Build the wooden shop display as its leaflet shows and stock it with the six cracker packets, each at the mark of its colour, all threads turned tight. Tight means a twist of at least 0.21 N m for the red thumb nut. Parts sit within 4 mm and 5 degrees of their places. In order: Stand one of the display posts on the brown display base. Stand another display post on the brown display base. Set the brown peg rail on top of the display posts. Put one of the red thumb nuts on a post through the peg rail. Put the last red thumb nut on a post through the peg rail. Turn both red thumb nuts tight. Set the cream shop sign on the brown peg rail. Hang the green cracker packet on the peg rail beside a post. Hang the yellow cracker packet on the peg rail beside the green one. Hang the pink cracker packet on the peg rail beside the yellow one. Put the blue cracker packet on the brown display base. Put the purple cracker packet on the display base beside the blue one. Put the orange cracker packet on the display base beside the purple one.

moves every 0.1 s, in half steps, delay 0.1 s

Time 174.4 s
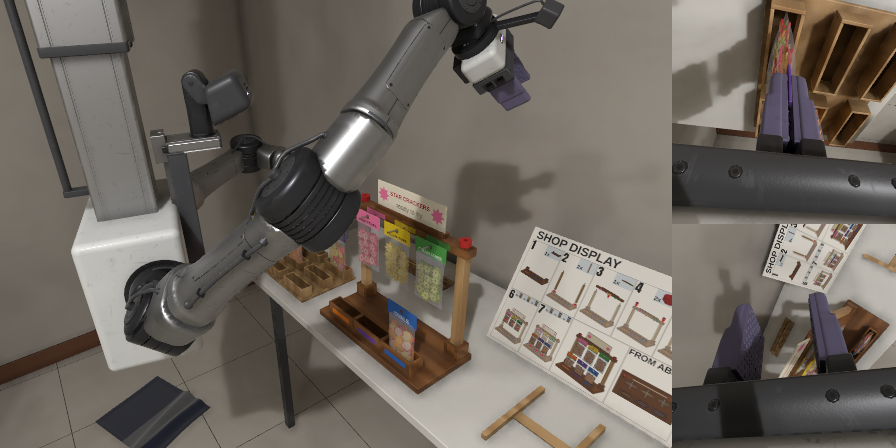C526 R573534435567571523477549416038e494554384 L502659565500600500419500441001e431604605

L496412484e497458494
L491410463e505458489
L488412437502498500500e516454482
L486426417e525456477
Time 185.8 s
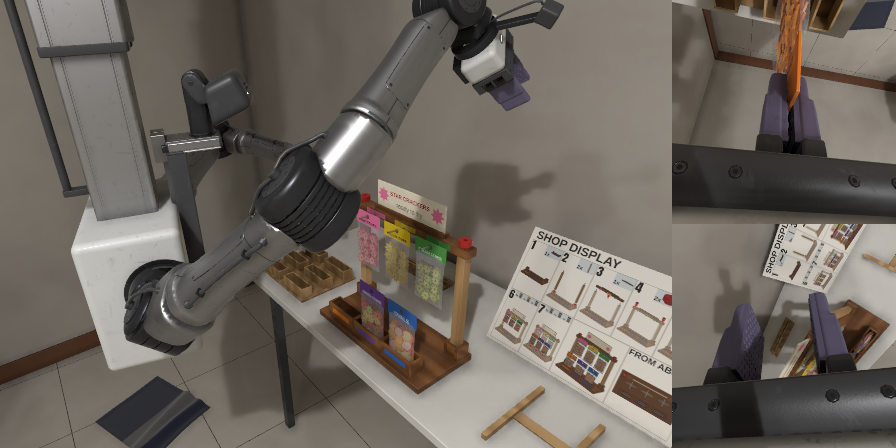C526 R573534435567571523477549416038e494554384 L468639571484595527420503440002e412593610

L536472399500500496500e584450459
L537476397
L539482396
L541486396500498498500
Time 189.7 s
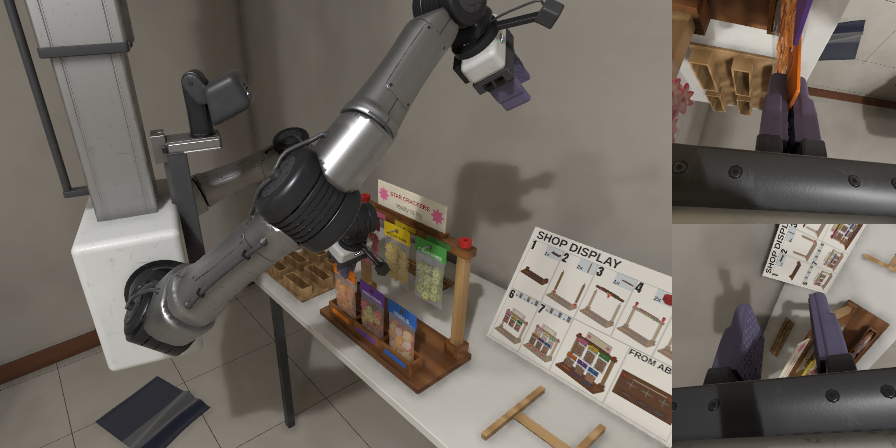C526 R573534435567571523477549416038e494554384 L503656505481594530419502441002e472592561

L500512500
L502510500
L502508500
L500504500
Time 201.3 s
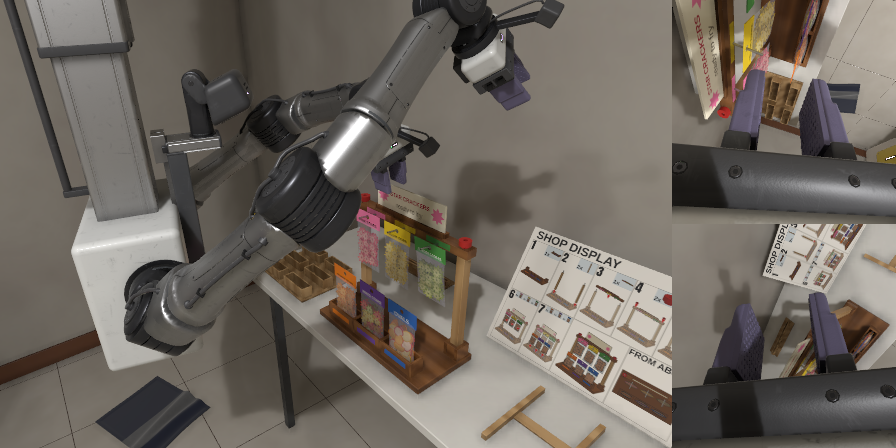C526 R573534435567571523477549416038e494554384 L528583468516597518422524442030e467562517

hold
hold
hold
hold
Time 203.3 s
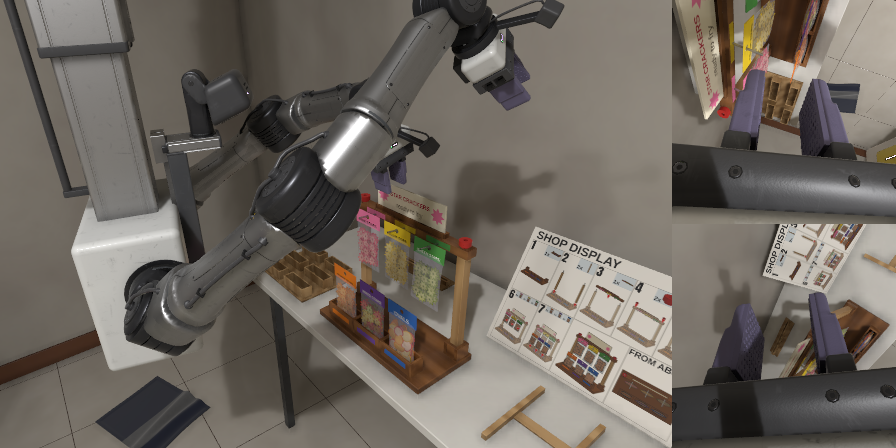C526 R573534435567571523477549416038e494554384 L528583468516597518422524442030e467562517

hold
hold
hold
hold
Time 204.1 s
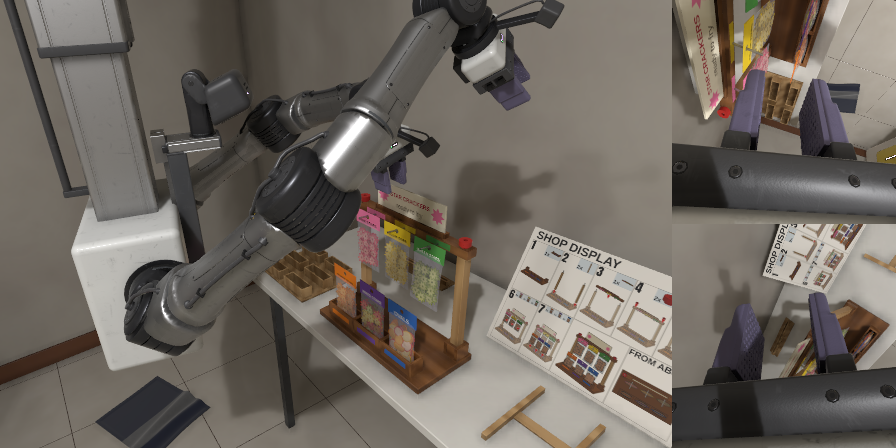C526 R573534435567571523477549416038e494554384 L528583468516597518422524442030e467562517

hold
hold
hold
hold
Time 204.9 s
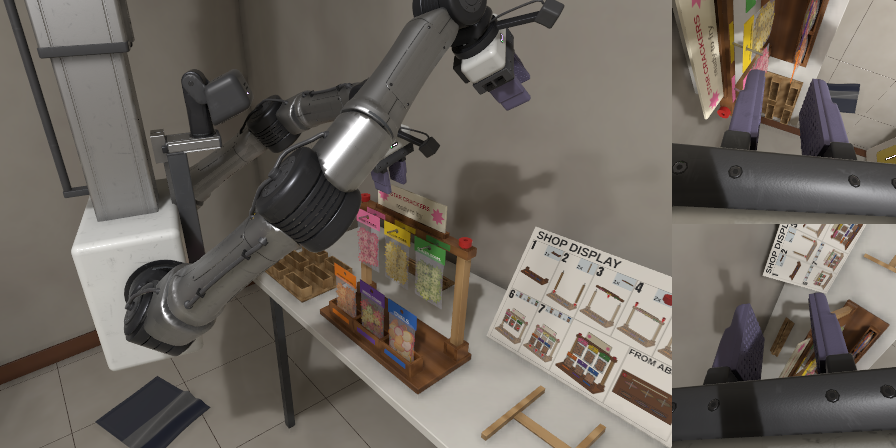C526 R573534435567571523477549416038e494554384 L528583468516597518422524442030e467562517

hold
hold
hold
hold
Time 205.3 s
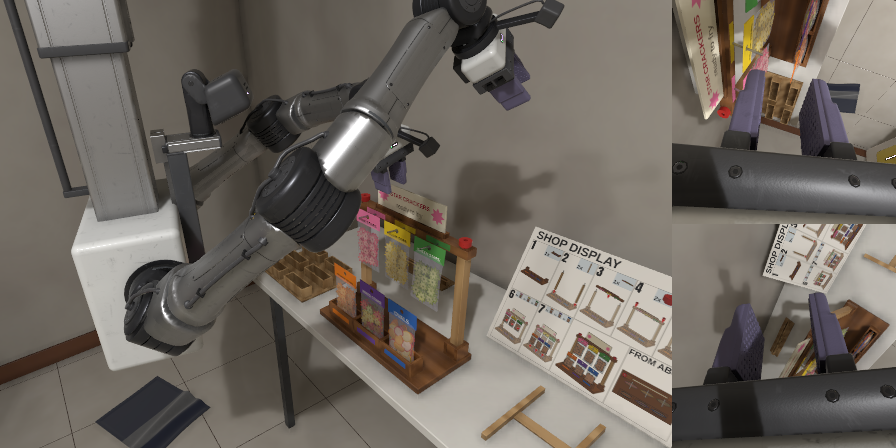C526 R573534435567571523477549416038e494554384 L528583468516597518422524442030e467562517

hold
hold
hold
hold
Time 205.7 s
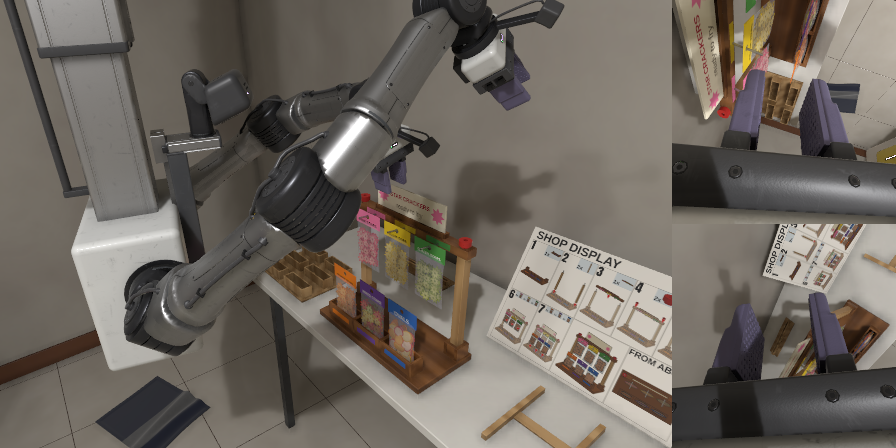C526 R573534435567571523477549416038e494554384 L528583468516597518422524442030e467562517

hold
hold
hold
hold
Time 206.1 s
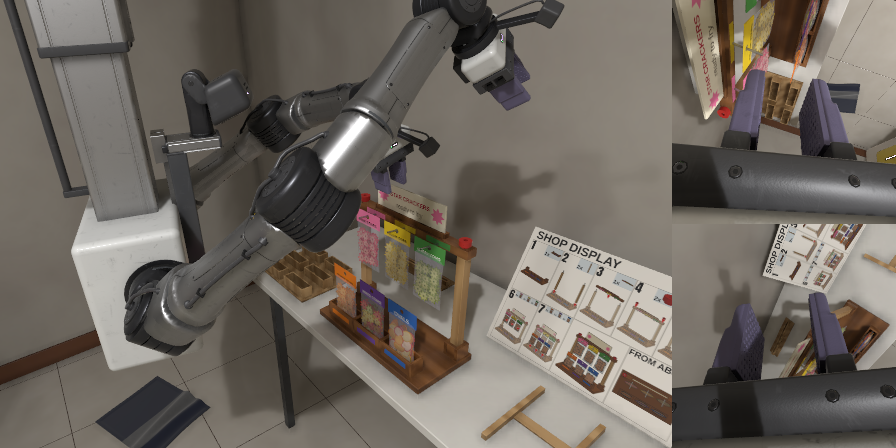C526 R573534435567571523477549416038e494554384 L528583468516597518422524442030e467562517

hold
hold
hold
hold
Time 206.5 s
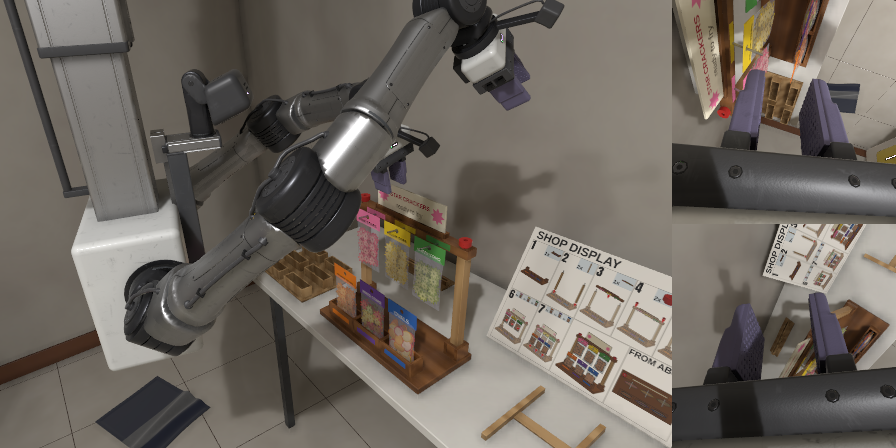C526 R573534435567571523477549416038e494554384 L528583468516597518422524442030e467562517

hold
hold
hold
hold
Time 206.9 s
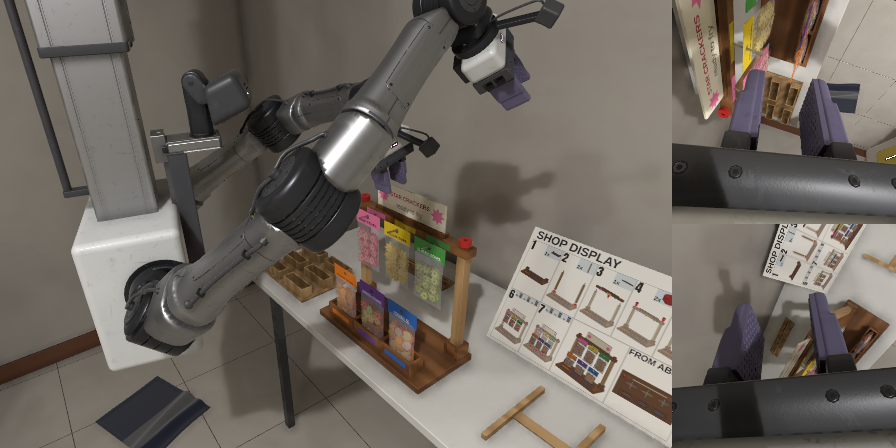C526 R573534435567571523477549416038e494554384 L528583468516597518422524442030e467562517

done
